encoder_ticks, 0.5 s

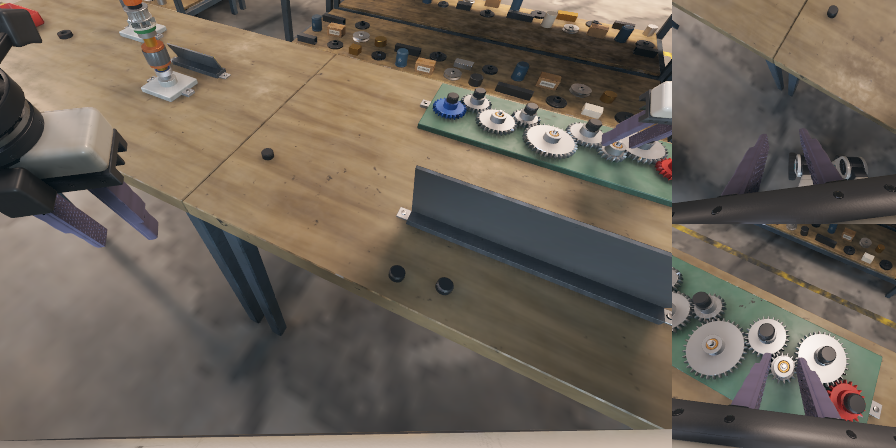R joints 91 57 -108 49 -78 48 0, 650 -576 878, 49 -8 -87, -16 -99 0, 40. L joints 111 64 -97 132 95 -91 -102, 369 249 983, 17 3 -98, 17 -98 0, 48. Torso joints 342. Base. Camera 144 -1 1301, 59 -1 -81, -1 -100 0
3083,2693,820,2604,1161,2591,2046,40,3308,2778,945,3554,3124,1017,884,48,342,0,0,2048

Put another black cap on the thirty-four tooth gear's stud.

3286,2783,772,2852,1041,2732,2237,40,3307,2779,945,3555,3122,1018,884,48,342,0,0,2048
